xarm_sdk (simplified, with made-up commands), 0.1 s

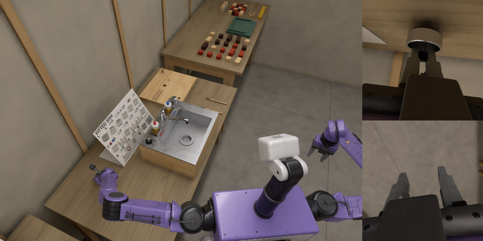R 342 -400 328, -1 0 -100, 59 81 0, 50. L 470 737 62, 48 51 -71, -73 68 0, 14. Base. Camera -231 310 1323, 65 -5 -76, -8 -100 0
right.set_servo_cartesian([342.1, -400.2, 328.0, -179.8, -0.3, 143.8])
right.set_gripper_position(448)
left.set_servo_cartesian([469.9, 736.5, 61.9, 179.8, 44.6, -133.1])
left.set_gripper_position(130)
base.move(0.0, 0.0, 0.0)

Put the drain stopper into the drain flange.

right.set_servo_cartesian([341.0, -400.6, 328.1, -179.9, -0.2, 143.7])
left.set_servo_cartesian([472.2, 727.5, 104.8, 180.3, 44.2, -133.3])
left.set_gripper_position(0)
